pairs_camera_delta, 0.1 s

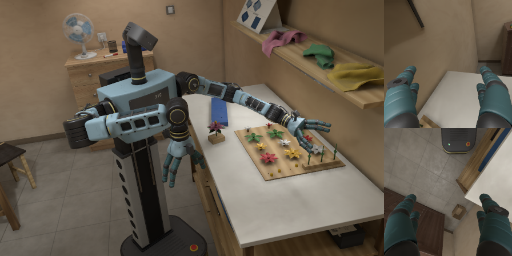R -25 143 1046, 8 87 49, 76 -37 53, 112, tips 19 -66 131, 19 66 131, -19 66 131, -19 -66 131. L 524 41 1333, 70 48 -53, -69 65 -33, 112, tips 19 66 131, 19 -66 131, -19 -66 131, -19 66 131. Base. Camera 956, -8 -87 -48

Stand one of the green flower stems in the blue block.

R: position x=+0 y=+0 z=+0 rotation rx=-0.1 ry=+0.0 rz=+0.0 | L: position x=+15 y=+9 z=+69 rotation rx=-6.9 ry=-20.8 rz=+9.7 thumb thumb_x=+0 thumb_y=+0 thumb_z=+0 ring ring_x=+0 ring_y=+0 ring_z=+0 | base forward=+0 left=+0 turn_left=+0.0
